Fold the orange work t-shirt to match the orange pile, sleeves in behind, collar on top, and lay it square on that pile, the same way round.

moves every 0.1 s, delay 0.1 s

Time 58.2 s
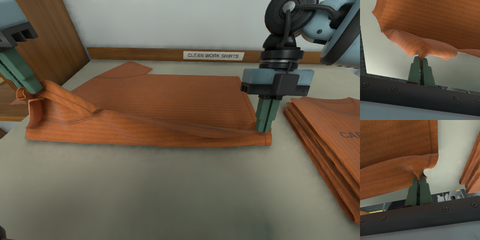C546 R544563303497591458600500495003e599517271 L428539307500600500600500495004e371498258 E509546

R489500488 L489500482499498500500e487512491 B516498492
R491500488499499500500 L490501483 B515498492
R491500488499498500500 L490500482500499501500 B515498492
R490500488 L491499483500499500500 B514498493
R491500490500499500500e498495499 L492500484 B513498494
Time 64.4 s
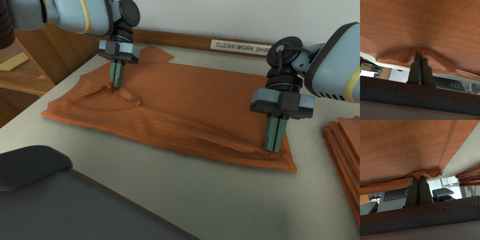C552 R552574286474558422595500469003e588523258 L450574347478571433595500469004e419516324 E527552

hold
hold
hold
hold
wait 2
R500501498 L499501499
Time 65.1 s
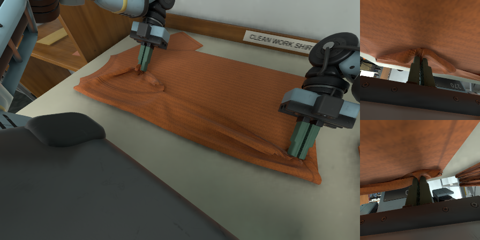C554 R559574279465558426590500457003e591522247 L466573353470571436590500457004e431515334 E534554

R499501496 L499501497
R498501494 L498502496
R498502493 L498502495
R498502493 L498502495
R498501494 L499502496
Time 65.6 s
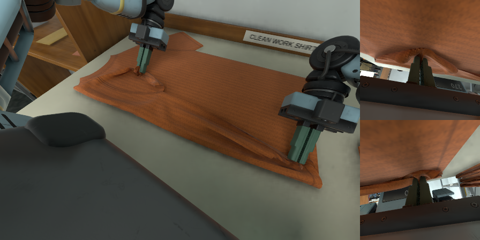C554 R558574277465558426590500457003e593522245 L465574351470571436590500457004e429515333 E534554

L499501498
hold
hold
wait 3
R500501500500500500519 L500501500500500500518
hold
